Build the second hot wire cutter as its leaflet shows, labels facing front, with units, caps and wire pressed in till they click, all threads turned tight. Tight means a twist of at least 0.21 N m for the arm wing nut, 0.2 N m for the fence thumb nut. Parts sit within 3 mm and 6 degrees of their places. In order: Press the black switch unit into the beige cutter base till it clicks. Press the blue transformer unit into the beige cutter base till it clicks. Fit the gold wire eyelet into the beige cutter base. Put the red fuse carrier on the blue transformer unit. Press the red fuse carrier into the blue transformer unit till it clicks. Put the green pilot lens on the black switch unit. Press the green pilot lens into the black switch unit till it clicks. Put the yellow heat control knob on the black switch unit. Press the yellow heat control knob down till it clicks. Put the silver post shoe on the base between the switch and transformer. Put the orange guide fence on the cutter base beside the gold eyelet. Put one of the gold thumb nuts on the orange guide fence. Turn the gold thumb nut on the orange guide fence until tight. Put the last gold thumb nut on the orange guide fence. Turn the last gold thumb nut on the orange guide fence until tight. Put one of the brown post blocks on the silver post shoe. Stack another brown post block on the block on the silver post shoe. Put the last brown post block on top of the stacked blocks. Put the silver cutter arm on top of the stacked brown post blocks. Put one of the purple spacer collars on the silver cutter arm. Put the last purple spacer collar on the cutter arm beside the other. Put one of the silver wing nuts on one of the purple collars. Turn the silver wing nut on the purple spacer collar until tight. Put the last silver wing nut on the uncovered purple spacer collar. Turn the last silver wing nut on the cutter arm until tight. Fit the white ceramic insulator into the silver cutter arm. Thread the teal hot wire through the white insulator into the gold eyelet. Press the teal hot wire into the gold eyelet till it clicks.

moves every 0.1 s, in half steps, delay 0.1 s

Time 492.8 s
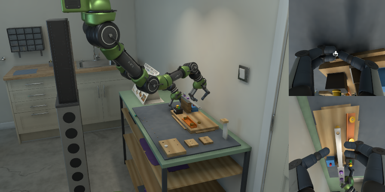C520 R588648633500600500404500473032t500475629i512524630m488524630e503597576 L558691698498598479600500491004t500511629i512489630m488489631e471603670

R529498391 L500450500500502500500
R519498423 L504426514502504500500
L510406525504506499500
L510392527508510497500
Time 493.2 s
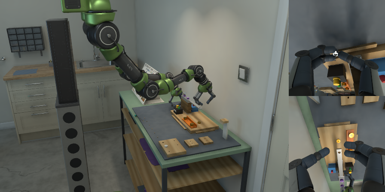C520 R592648617500600500404500473032t500475629i512524630m488524630e502602567 L558682699498598480599500489004t500511629i512489630m488489631e469605670

L507388517510518497500
L504404499510524497500t500496498i500503499m500504498
L502426486506524499500
R497498496 L501458482504518499500
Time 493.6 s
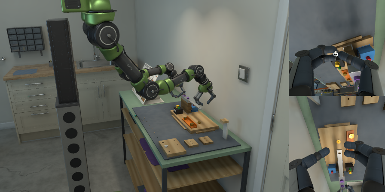C520 R592648617500600500404500473032t500475629i512524630m488524630e502602567 L560664702498599485598498479004t500511629i512489630m488490630e469606670

hold
Lt500497499i500502499m500503498
hold
hold
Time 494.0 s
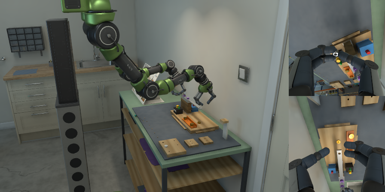C520 R592648617500600500404500473032t500475629i512524630m488524630e502602567 L560661700498599487596499473004t500511629i512489630m488490630e469605669

hold
L498496498
R497488496e504488501 L498486498e507486503
R499472496e504472501 L498470498e507470503
R500454498e504456501 L498454498e507454503
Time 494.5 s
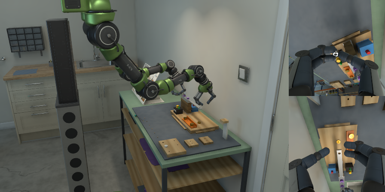C520 R592647617500600500404500473032t500475629i512524630m488524630e502602567 L560660701498599487596499473004t500511629i512489630m488490630e469605669

R498448498e504448501 L497448496e505446503
R498454498e502450502 L497454496e507448503
R498470498e502464502 L497470496e507464503
hold
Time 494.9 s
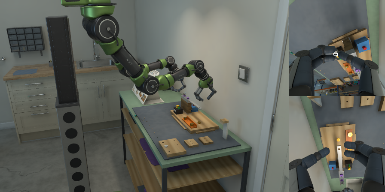C520 R592639617500600500404500473032t500475629i512524630m488524630e502594567 L560652701498599487596499473004t500511629i512489630m488490630e469598669

hold
hold
B500498500
L498496498 B501490501
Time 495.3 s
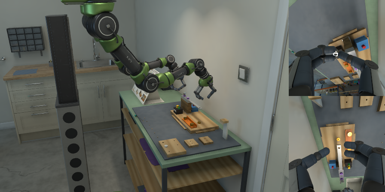C520 R593638617500600500404500473032t500475629i512524630m488524630e502592567 L560651701498599487596499473004t500511629i512489630m488490630e469596669

B501480501
R499498490 B501476502
B501484501
hold
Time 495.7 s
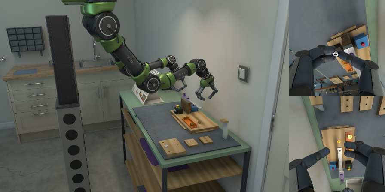C520 R594638612500600500404500472032t500475629i512524630m488524630e504593560 L562651695498599486596499474004t500511629i512489630m488490630e471596663

hold
hold
hold
hold
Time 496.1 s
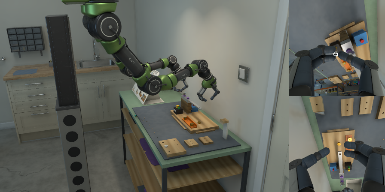C520 R595638610500600500404500472032t500475629i512524630m488524630e505592559 L562651693498599487596499474004t500511629i512489630m488490630e471596661

hold
hold
hold
hold
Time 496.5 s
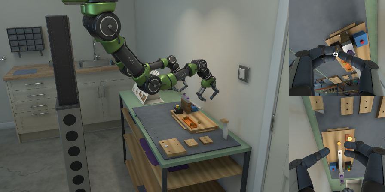C520 R595638610500600500404500472032t500475629i512524630m488524630e505593559 L562651693498599487596499474004t500511629i512489630m488490630e471596662

hold
hold
hold
L501498504510510501500
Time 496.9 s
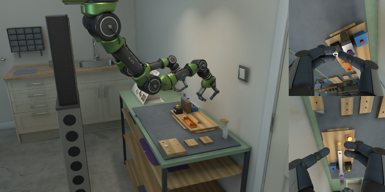C520 R595638610500600500404500472032t500475629i512524630m488524630e505593559 L562651694498599487596499474004t500511629i512489630m488490630e471596662

L503498510520522499500
L507500521532536499500
L508502531542546500500
L511500535548554499500
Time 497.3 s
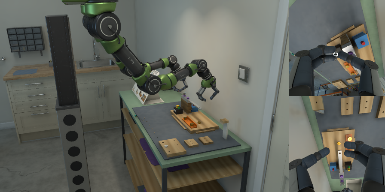C520 R595638610500600500404500472032t500475629i512524630m488524630e505593559 L563651696497600497593502463004t500511629i512489630m488490630e472595661

L513498535551558501500
L517494532551560501500
L520490529549562503500
L524486525547562503500
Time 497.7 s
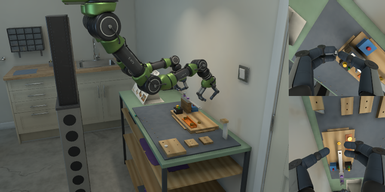C520 R595638610500600500404500472032t500475629i512524630m488524630e505593559 L566651703501596526576517437004t500511629i512489630m488490630e474595660

L525484523547562505500
L529482516545562506500
L530480512543564506500t500497498i500503498m500502499
L533478505544564508500
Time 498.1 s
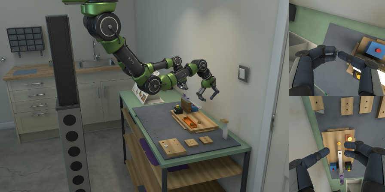C520 R595638610500600500404500472032t500475629i512524630m488524630e505593559 L571649708513586550548539421004t500511629i512489630m488490630e476594658

L535476501542564510500
L536476495540566510500
L535476491540566512500
L536480485538566513500
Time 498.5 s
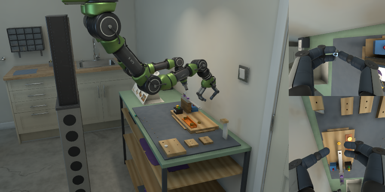C520 R595638610500600500404500472032t500475629i512524630m488524630e505593559 L577645709531572562514561422004t500511629i512490630m488489630e477594656

L535480479536566515500
L535482475535566517500
L532482471535566517500
L529486465535566519500
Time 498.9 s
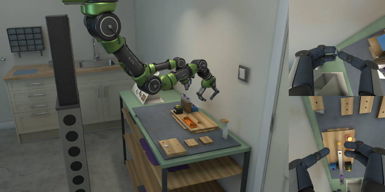C520 R595638610500600500404500472032t500475629i512524630m488524630e505593559 L584642707550562560479576439004t500511629i512490630m488489630e478594654

L525488464533566521500
L523492460534566523500
L520494457532566526500
L516498455530566526500i500502499m500503499
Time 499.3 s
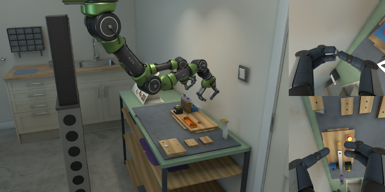C520 R595638610500600500404500472032t500475629i512524630m488524630e505593559 L590640700565558549450581470004t500511629i512490630m488489630e479593652

L512500454528566528500t500496498
L505502453529566530500i500503499m500504499
L499504452529564532500
L493506452527564535500m500504498
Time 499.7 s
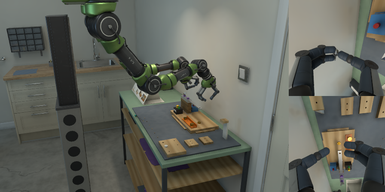C520 R595638610500600500404500472032t500475629i512524630m488524630e505593559 L593640692571562532432573508004t500511629i512490630m488489631e481593650

L492508455525564535500i500504498
L486508458525562537500
L480510460526562539500t500495498m500504498
L474508461524562541500
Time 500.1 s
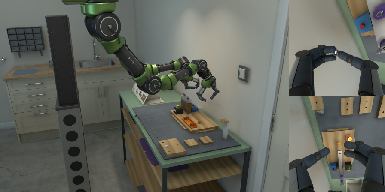C520 R595638610500600500404500472032t500475629i512524630m488524630e505593559 L591642684566573516430554546004t500511629i512490630m488490631e482592648

L469508466524560543500
L465506469522558543500
L462504471523558545500
L458502476523558547500
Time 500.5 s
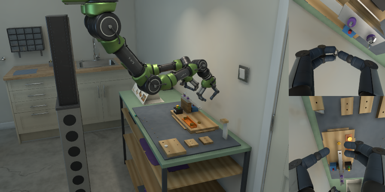C520 R595638610500600500404500472032t500475629i512524630m488524630e505593559 L586644678550586506442529576004t500510629i512490630m488490631e483592645

L457502480521554548500
L464506485518544540500
L472510490512530529500t500496498i500503499
L483508492506516515500t500497498i500502499
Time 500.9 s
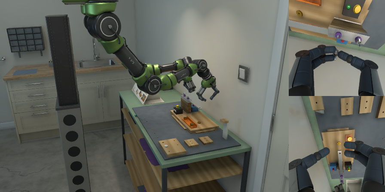C520 R595638610500600500404500472032t500475629i512524630m488524630e505593559 L579645674526596505465505594004t500510629i512490630m488490631e484591643

L491504495503508506500
hold
Lm500503498
hold
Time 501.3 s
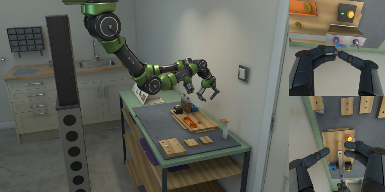C520 R595638610500600500404500472032t500475629i512524630m488524630e505593559 L577646674520598506473500596004t500511629i512489630m488490631e484591642

L498500498
L493508497498500500500
L489518495494500501500
L487524496492500501500
